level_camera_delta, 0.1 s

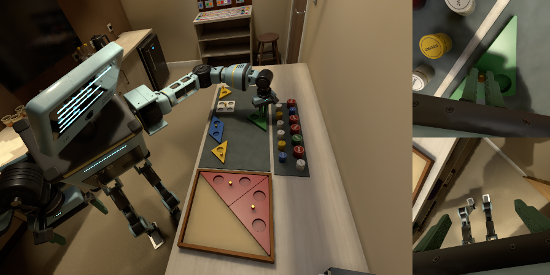R -431 494 213, 0 100 0, -78 0 -63, 110. L 185 720 840, 0 100 0, -98 0 -22, 13. Base. Camera 767, -12 70 70, 98 17 0

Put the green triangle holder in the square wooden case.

L500483500500500500487 B500500500
